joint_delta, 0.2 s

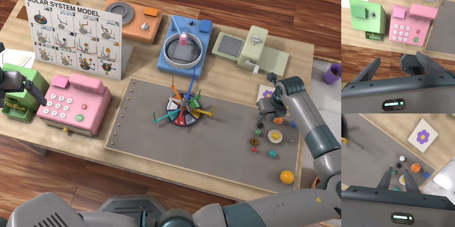R joints 105 84 -111 98 -89 83 6, 480 -614 96, 0 1 -100, 14 -99 -1, 40. L joints 107 50 -82 119 -70 102 -109, 493 246 305, 0 0 -100, 0 -100 0, 128. Torso joints 634. Base. Camera 83 -232 1177, 37 -1 -93, -4 -100 -1

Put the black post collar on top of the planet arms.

R486502496498491479502500 B500500500
